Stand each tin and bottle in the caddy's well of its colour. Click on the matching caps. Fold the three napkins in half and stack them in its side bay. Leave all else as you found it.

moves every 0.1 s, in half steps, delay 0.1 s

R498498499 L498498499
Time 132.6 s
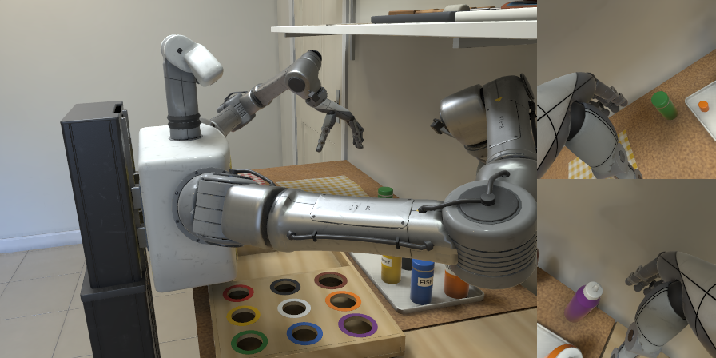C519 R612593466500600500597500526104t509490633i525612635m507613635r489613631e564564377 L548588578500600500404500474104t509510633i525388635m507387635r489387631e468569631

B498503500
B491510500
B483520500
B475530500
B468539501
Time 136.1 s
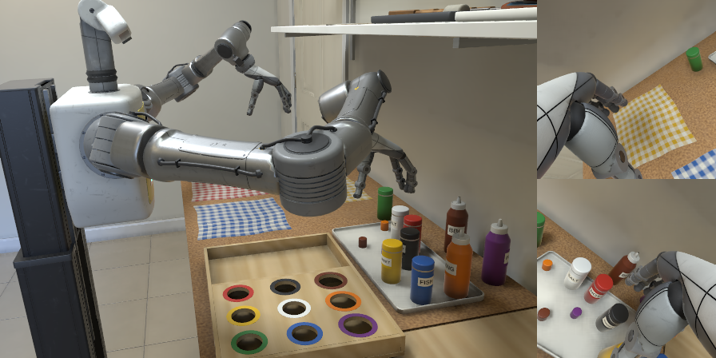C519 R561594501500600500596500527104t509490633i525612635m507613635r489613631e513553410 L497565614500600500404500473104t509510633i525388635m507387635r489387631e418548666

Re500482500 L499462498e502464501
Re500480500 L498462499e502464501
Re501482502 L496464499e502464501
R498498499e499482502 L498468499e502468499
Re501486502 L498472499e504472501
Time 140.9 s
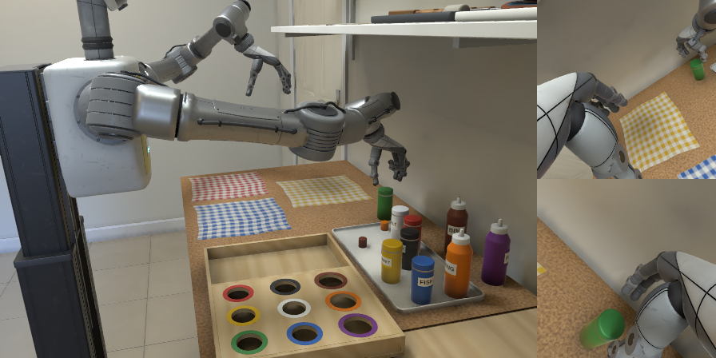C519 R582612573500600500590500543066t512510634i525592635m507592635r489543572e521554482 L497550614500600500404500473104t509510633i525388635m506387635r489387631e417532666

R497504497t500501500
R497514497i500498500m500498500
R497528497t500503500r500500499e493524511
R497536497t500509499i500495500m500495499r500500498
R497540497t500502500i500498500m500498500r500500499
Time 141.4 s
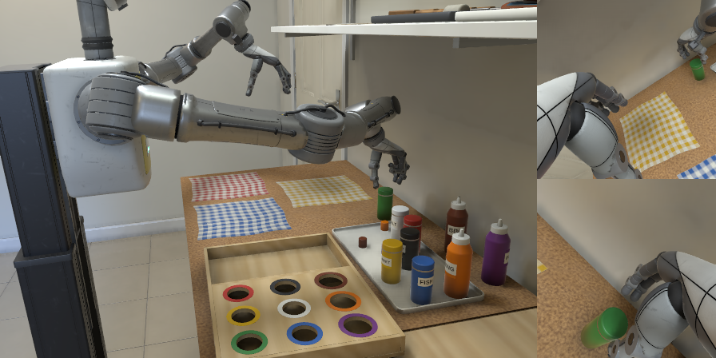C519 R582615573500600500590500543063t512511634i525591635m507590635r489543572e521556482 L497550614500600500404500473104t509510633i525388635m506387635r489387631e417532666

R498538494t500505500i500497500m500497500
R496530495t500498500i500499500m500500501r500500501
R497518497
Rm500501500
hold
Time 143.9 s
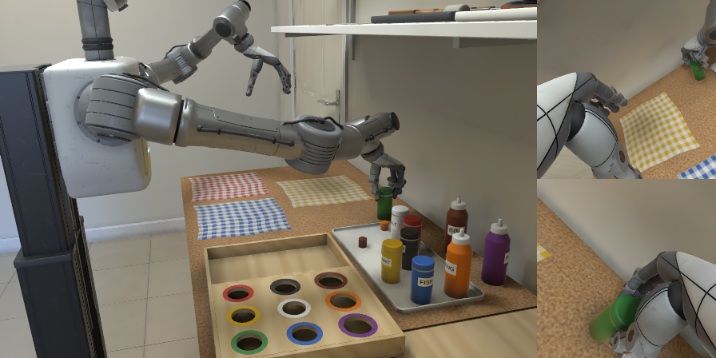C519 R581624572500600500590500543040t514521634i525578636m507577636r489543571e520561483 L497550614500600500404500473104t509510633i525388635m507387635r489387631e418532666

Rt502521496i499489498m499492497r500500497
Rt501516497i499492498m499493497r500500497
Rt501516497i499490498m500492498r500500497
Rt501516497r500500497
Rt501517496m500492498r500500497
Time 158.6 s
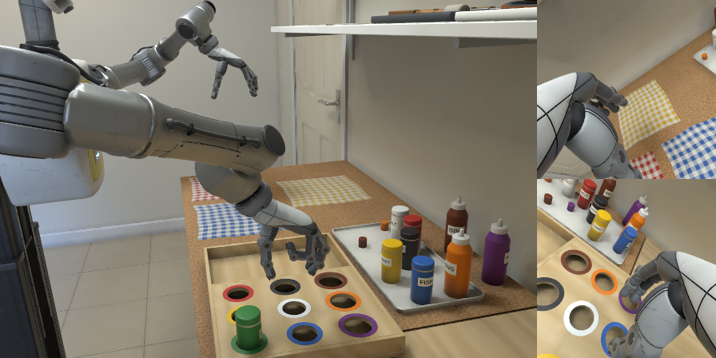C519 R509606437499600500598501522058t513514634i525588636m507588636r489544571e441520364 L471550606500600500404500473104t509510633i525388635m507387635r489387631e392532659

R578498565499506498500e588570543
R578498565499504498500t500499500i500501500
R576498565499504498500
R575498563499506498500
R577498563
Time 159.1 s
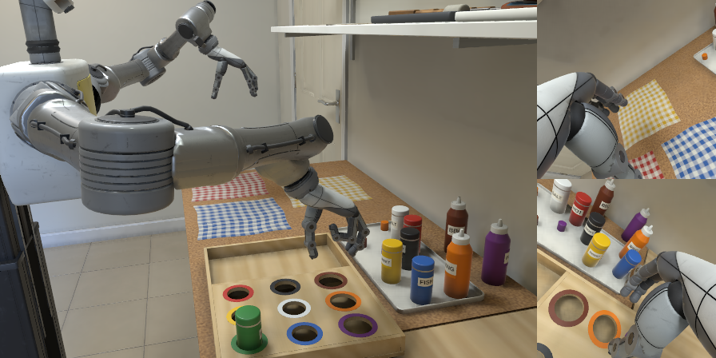C519 R529606454498600500598502518059t512513634i525588636m507589636r489544571e462538375 L471550606500600500404500473104t509510633i525388635m507387635r489387631e391532659

R577500563501506496500m500501500
R575500563501506496500
R575498563499506498500
R574498561499504498500
R568500555499504496500
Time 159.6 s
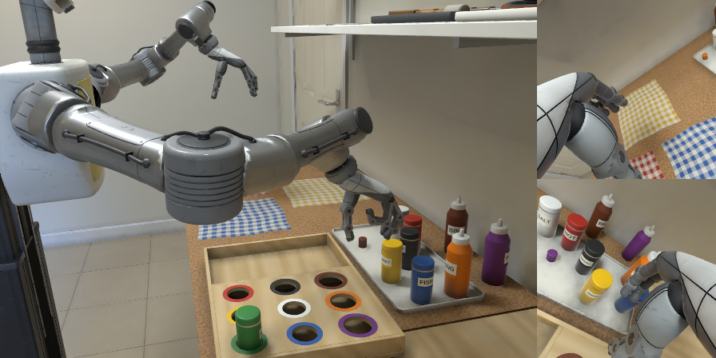C519 R550606471498600500599502513060t512513634i525589636m507589636r489544571e479547393 L471550606500600500404500473104t509510633i525388635m507387635r489387631e391532659

R555508544501504496500
R543518533501504496500m500499500
R529534521
R518544511t500501500
R507546504
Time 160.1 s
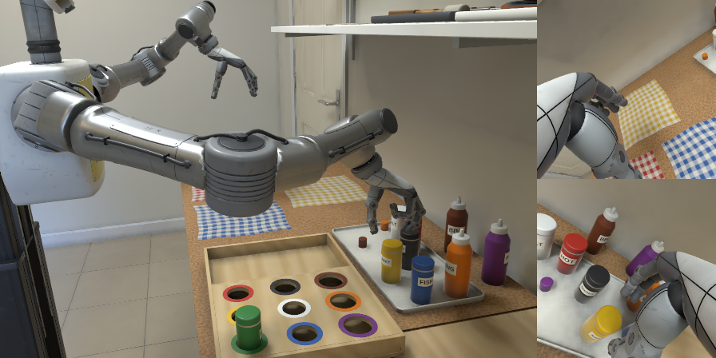C519 R564610483499600500599501510060t512513634i525589636m507589636r489544571e488552408 L471550606500600500404500473104t509510633i525388635m506387635r489387631e391532659

R502540499i500499500
R498536499
R497532497m500499500
R498526499
R499520498
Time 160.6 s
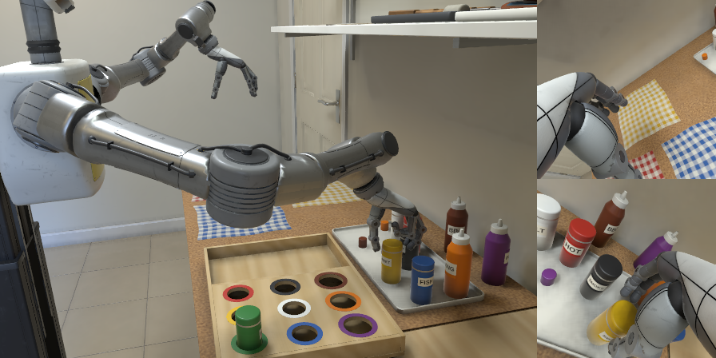C519 R565621483500600500600500510059t512513634i525588636m507588636r489544571e488557410 L471550606500600500404500473104t509510633i525388635m507387635r489387631e391532659

R498512499
hold
hold
hold
hold
hold
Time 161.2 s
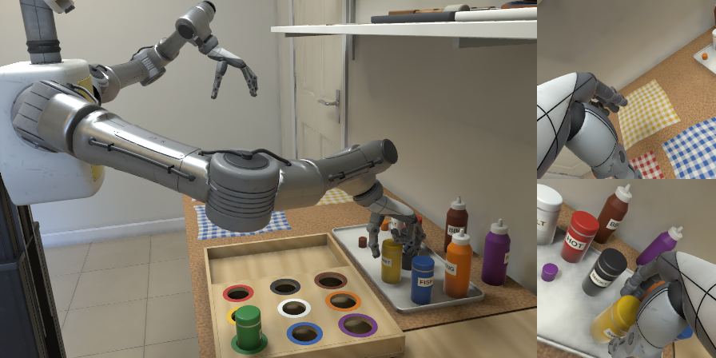C519 R565624483500600500600500510058t512513634i525588636m507588636r489544571e488558410 L471550606500600500404500473104t509510633i525388635m507387635r489387631e391532659

R499498496
hold
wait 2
Rt501503500i500497500m500496500
Rt501505500i500495500m500495500
Ri500495500m500495500
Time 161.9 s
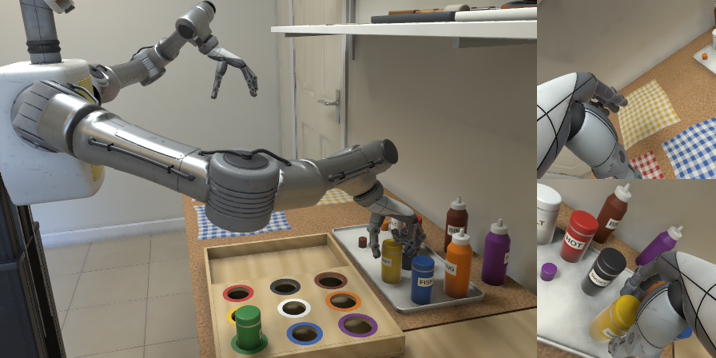C519 R565624483500600500600500510055t513515634i525586636m507586636r489544571e488558410 L471550606500600500404500473104t509510633i525388635m506387635r489387631e391532659

Rt501504500i500495500m500494500
Rt501504500i500494500m500494500
Rt501504500i500494500m500494500
Rt501504500i500494500m500494500
Rt500499500i500493500m500494500
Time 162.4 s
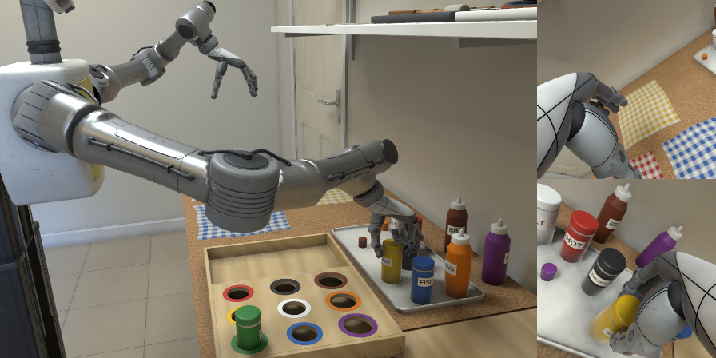C519 R565624483500600500600500510040t514521634i525577636m507577636r489544571e488558410 L471550606500600500404500473104t509510633i525388635m507387635r489387631e391532659

Rt500504499i500497499m500498499
Rt501514497i499494498m499495497r500500498
Rt502524495i499492498m499493497r500500497
Rt502524495i499489498m499490497r500500497
Rt502524495i499488497r500500497
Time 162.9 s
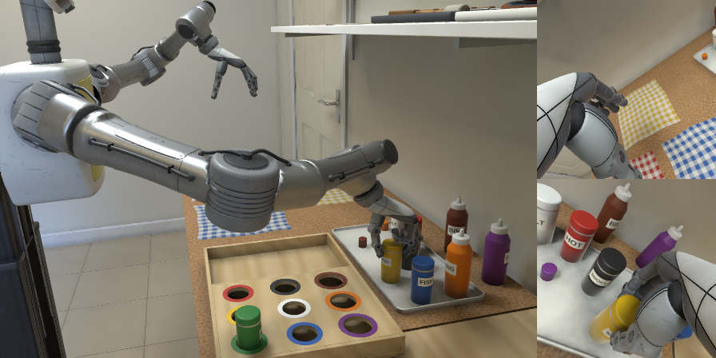C519 R565624483500600500600500510037t514522634i526576636m506575635r489544569e488558410 L471550606500600500404500473104t509510633i525388635m507387635r489387631e391532659

Rt502523495i498487497m500489497r500500497
Rt502522494m500489496r500500497
Rt502523494r500501497
Rt501523494r500501497
R498492499t501523495r500501497
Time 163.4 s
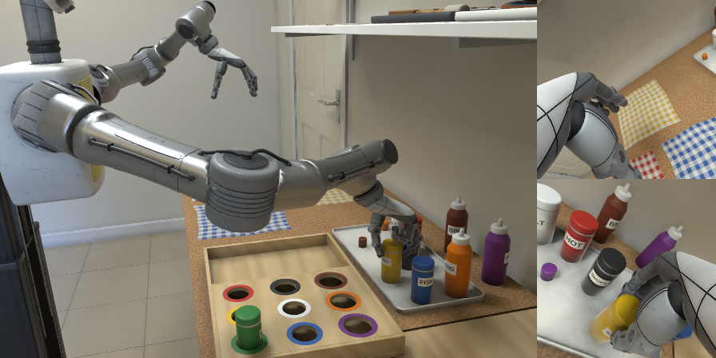C519 R565624483500600500600500510036t514523634i525576636m506574635r489544564e488558410 L471550606500600500404500473104t509510633i525388635m506387635r489387631e391532659

R498482499t501523495
R498462501t501523495r500501498
R498444501t501523494
R495432497t501523494r500501499
R490432495t501523494
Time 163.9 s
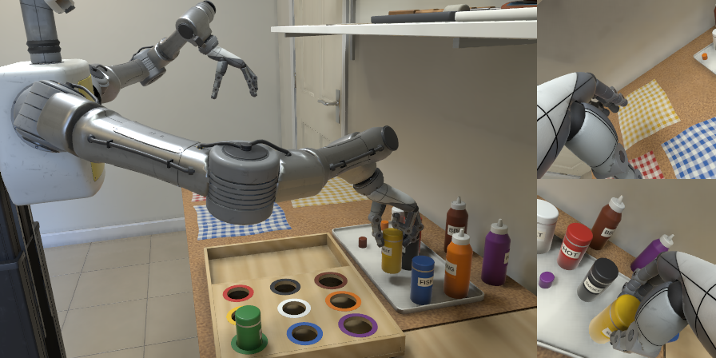C519 R565613483500600500600500510036t514523634i525575636m506574635r489546560e488553409 L471550606500600500404500473104t509510633i525388635m506387635r489387631e391532659

R480444489t501523495
R468460482500498500500t501523495
R450476471501494502500t501523494e477492457
R433488464501492502500t501523494
R420494457501490502500t501523494
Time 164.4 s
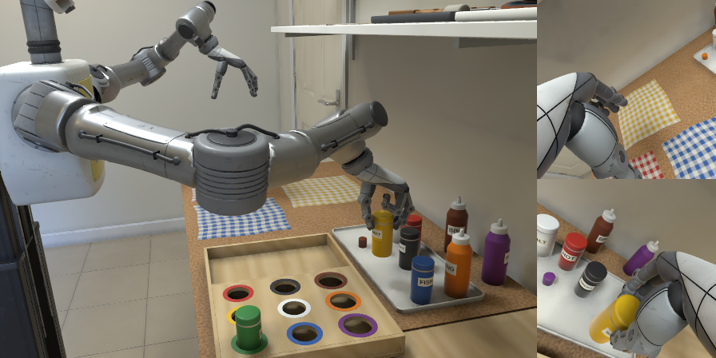C519 R556605478500600500599500512036t514523634i525575636m506574635r489546560e485548402 L471551607500600500404500473104t509510633i525388635m506387635r489387631e391532659

R413496453500490500500t501523495m500490497
R408498450500490500500t501523495
R406500451499490502500t500523494
R406500451499490504500t500523494
R408498450501490502500t500523494
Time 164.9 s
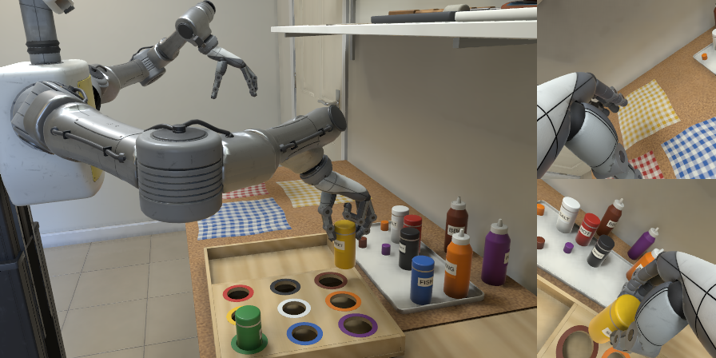C519 R534604466501600500598499521036t514523634i525575636m506574635r489546560e472543384 L471550606500600500404500473104t509510633i525388635m506387635r489387631e391532659

R408498450501490502500t500523494
R408498450501490502500t500523494
R406500451501488502500t500523494
R407500453501488502500t500523494
R409498452501490502500t500523494
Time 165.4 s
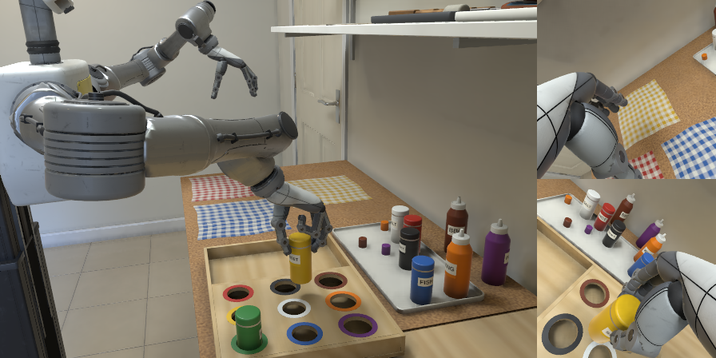C519 R510604453501600500595499531036t514523634i525576636m506574635r489546560e453531369 L471550606500600500404500473104t509510633i525388635m507387635r489387631e391532659

R409498452499490502500t500523494
R414500455499490502500t500523494
R424502460501490502500t500523494
R438510468501492502500t500523494
R455522476t500523494
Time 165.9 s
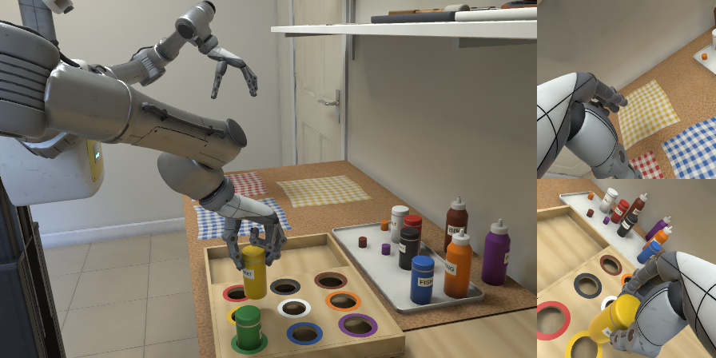C519 R488605441501600500592499539036t514523634i525576636m506574635r489546560e434512363 L471550606500600500404500473104t509510633i525388635m507387635r489387631e391532659

R473528485t499523494
R486528494501500502500t499523494
R495518497t499523494
Rt499523494
Rt499523494
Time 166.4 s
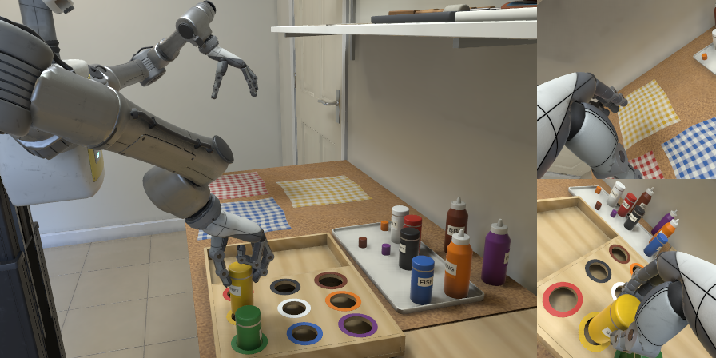C519 R484611439500600500592500540036t514523634i525576636m506574635r489546560e432510363 L471550606500600500404500473104t509510633i525388635m507387635r489387631e392532659

R496498501t499523494
Rt499523494
R498498501t499523494
Rt499523494
Rt499523494i499487496
R498500501t499523494
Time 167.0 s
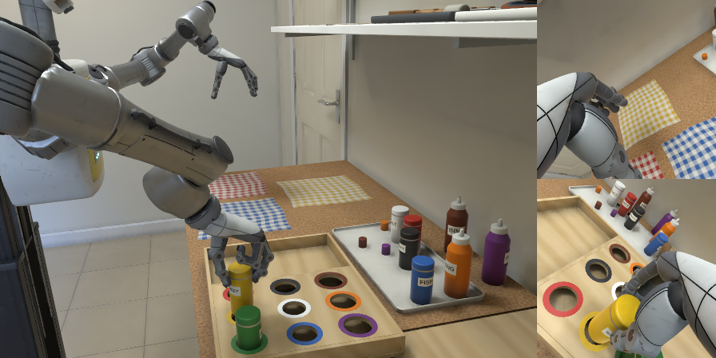C519 R484611439500600500592500540036t514523634i525576636m506574635r489546560e432510363 L471550606500600500404500473104t509510633i525388635m506387635r489387631e392532659

R498504501t499523494
R498506499501500498500t499523494i498487497m500490497
R498508499t499523494
R496508499t499523494
R498508501t499523494
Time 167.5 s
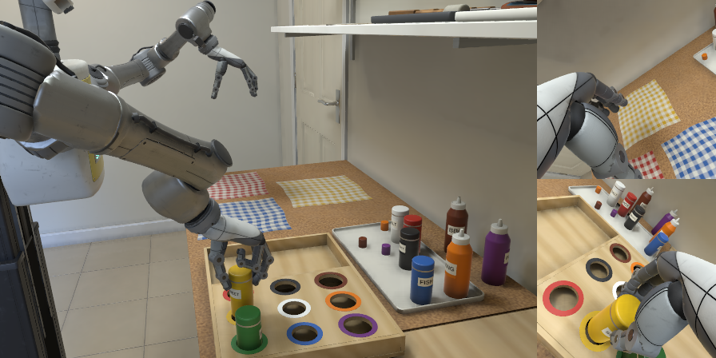C519 R484613439501600501592499540036t514523634i526575636m507575635r489546560e432511363 L471550606500600500404500473104t509510633i525388635m506387635r489387631e392532659

R498506501t499523494
R498506501t499523494
R498504499t499523494
R498504499t498523494
R496506501t498523494
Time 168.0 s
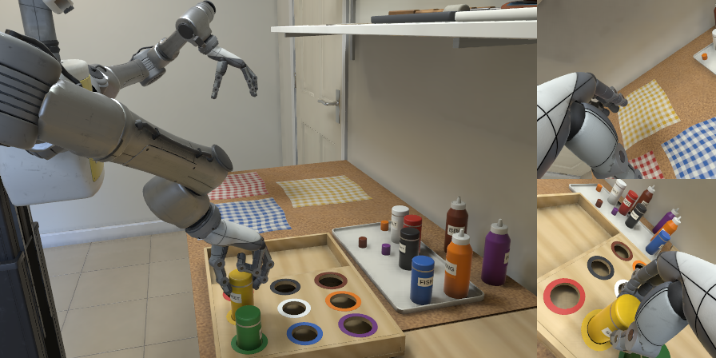C519 R484615439501600501592499540036t514523634i526575636m507575635r489546560e433513363 L471550606500600500404500473104t509510633i525388635m507387635r489387631e392532659

R496508501t498523494
R498508501t498523494
R498508501t498523494
R498508501t498523494
R498506499t498523494
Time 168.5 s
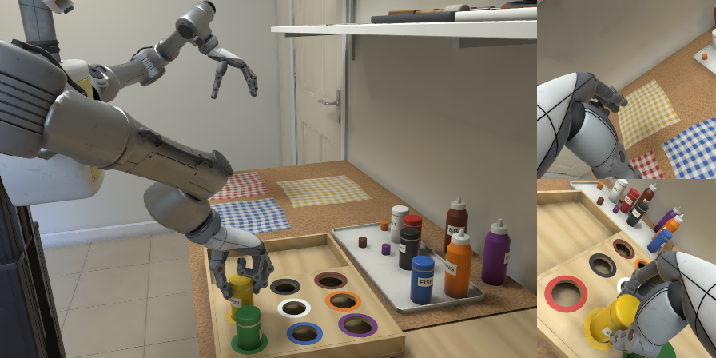C519 R484618439501600501592499540036t514523634i526575636m507575635r489546560e435516362 L471550606500600500404500473104t509510633i525388635m507387635r489387631e392532659

R498506499t498523494
R498508499t498523494
R498508501t498523494
R496508501t498523494
R496508501t498523494
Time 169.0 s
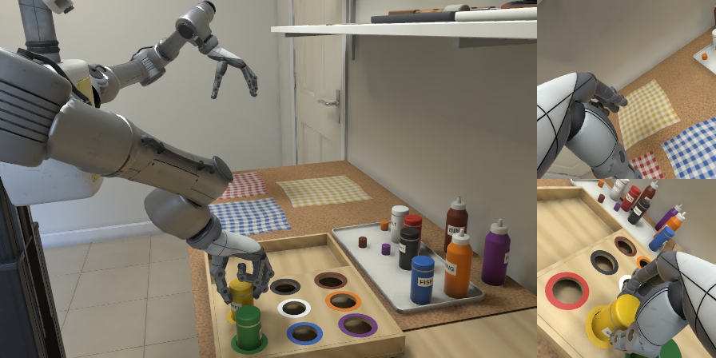C519 R484620439501600501592499540036t514523634i526575636m507575635r489546560e435518362 L471550606500600500404500473104t509510633i525388635m507387635r489387631e391532659

R498508501t498523494
R498504501t498523494
R498502499t498523494
R498502499t498523494
R498502501t498523494
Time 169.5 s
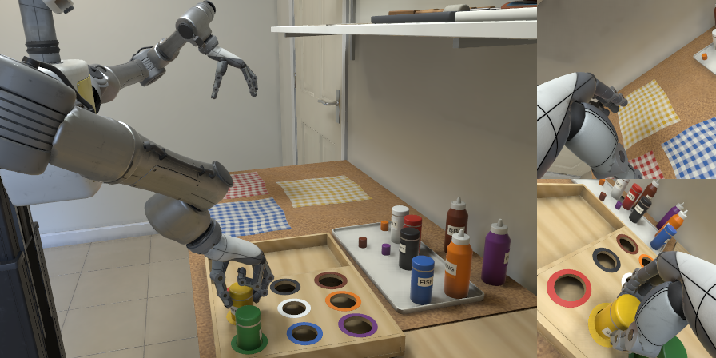C519 R483622439501600501592499540036t514523634i526575636m507575635r489546560e436519362 L471550606500600500404500473104t509510633i525388635m507387635r489387631e392532659

R498502501t498523494m500490497
R498504501t498523494
Rt498523494
R499506498t498523494
R499498498t498523494
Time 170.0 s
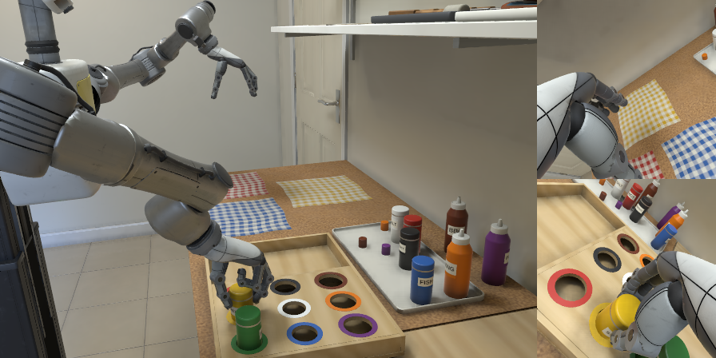C519 R483623439501600501592499540036t514523634i526575636m507575635r489546560e436520362 L471550606500600500404500473104t509510633i525388635m507387635r489387631e391532659

R498498499t498523494
Rt498523494
Rt498523494
Rt498523494
Rt498523494
Rt499512498i499493499m500495499
Rt500499500i500499500m500499500
Ri500501500m500501500
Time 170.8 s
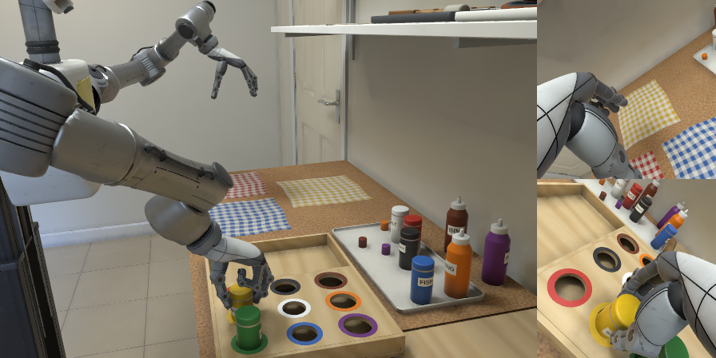C519 R483622439501600501592499540038t514522634i526576636m507575636r489546560e436520362 L471550606500600500404500473104t509510633i525388635m506387635r489387631e392532659

hold
Rt500500499i500501500m500501500
Rt500499500i500501500m500501500
Rt499496500i500505500m500505500r500500501
Rt499493500i499509499m500510499r500498505
Rt499493500i499509499m500510499r500499506
Rt499496500r500499506
Rt500499500i500502500r500499506
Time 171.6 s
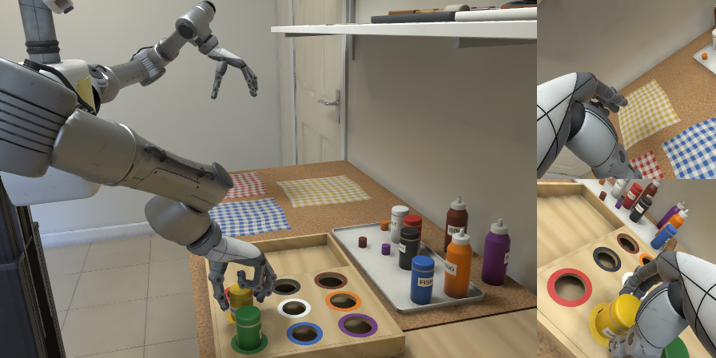C519 R483623439501600501592499540057t513514634i526587635m507586635r489545566e436520362 L471550606500600500404500473104t509510633i525388635m506387635r489387631e392532659

Rt500501500
Rr500499503
hold
hold
R498488501
R498474501
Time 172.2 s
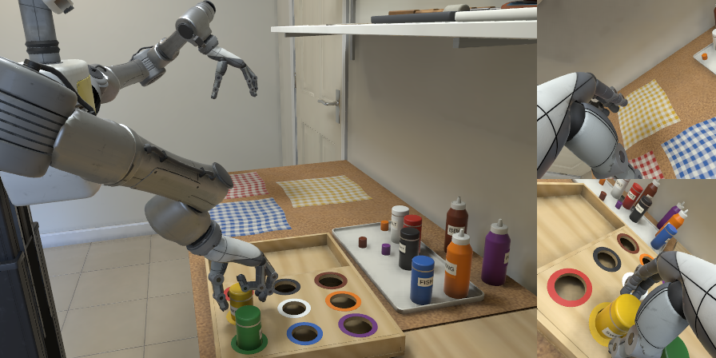C519 R483623439501600501592499540058t513514634i526588635m507588635r489543571e436520362 L471550606500600500404500473104t509510633i525388635m507387635r489387631e392532659

R498456501
R498444501
R504442505
R514446511
R527460519501502502500
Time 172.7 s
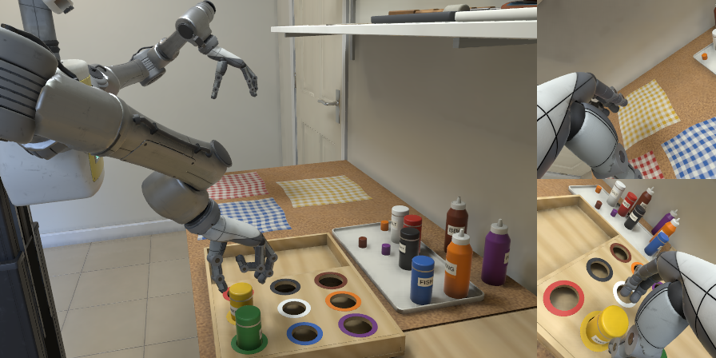C519 R484611439501600500592499540058t513514634i526588635m507588635r489543571e432511363 L471550606500600500404500473104t509510633i525388635m507387635r489387631e392532659

R540476528
R554488542500502500500
R565496550
R573498556500502500500
R576498559499504498500t500499500i500501500
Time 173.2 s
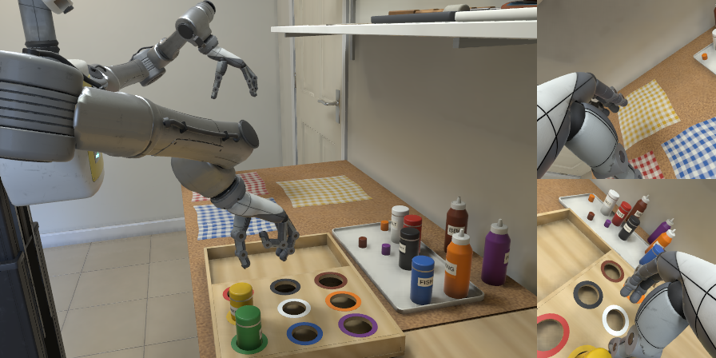C519 R496606448500600500592500538058t513514634i526588635m507588635r489543571e441521364 L471550606500600500404500473104t509510633i525388635m507387635r489387631e392532659

R576496561499504498500
R578496560
R578498560501504498500e577550555
R578498560m500501500e571548558
R578498558499504498500e568544561
